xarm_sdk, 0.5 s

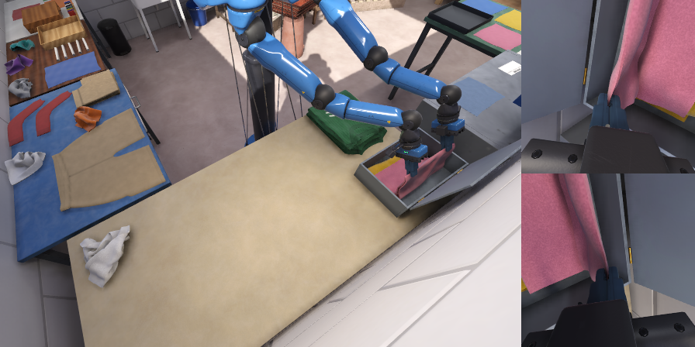R 802 -47 968, 53 -9 -84, 83 -15 54, 4. L 840 163 969, 53 -10 -84, -83 15 -54, 4. Base. Camera 773 -783 1792, -41 32 -85, 69 72 -6
right.set_servo_cartesian([801.6, -47.0, 968.3, 147.3, -0.1, 79.8])
right.set_gripper_position(39)
left.set_servo_cartesian([840.1, 163.3, 968.5, -147.3, -0.2, -100.3])
left.set_gripper_position(39)
base.move(0.0, 0.0, 0.0)

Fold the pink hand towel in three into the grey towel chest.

right.set_servo_cartesian([771.0, -41.0, 937.3, 154.7, 0.1, 79.7])
right.set_gripper_position(0)
left.set_servo_cartesian([809.6, 168.4, 936.5, -154.7, -0.1, -100.4])
left.set_gripper_position(0)
base.move(0.0, 0.1, 0.0)
